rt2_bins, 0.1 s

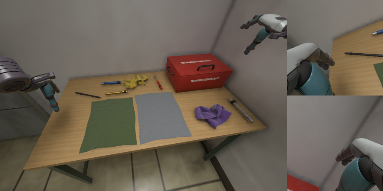R 702 -677 1220, 61 -15 -78, 76 -19 62, 119, tips 21 -14 152, 30 130 154, 6 130 155. L 678 341 1008, 0 0 -100, -95 -32 0, 119, tips 22 14 152, 30 -130 154, 6 -130 154. Base. Head -12 45. Camera 206 -17 1420, 69 -15 -71, -21 -98 0

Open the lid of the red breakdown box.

0 127 128 122 129 132 127 0 128 128 128 128 128 128 128 128 128 128 128 128 128 128 128 0 128 128 128 128 128 128 128 128 128 128 128 128 128 128
